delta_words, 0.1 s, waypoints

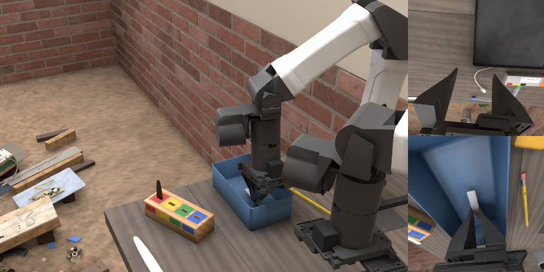R 95 615 814, 4 99 -13, 93 1 37, 13. L 224 530 502, -2 100 -1, 30 0 -96, 75. Camera 644, -1 50 87, 100 3 0

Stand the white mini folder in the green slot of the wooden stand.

R left 10 up 48 away 1 tipnear 8 cw 22 tipleft 4 close 1 L right 0
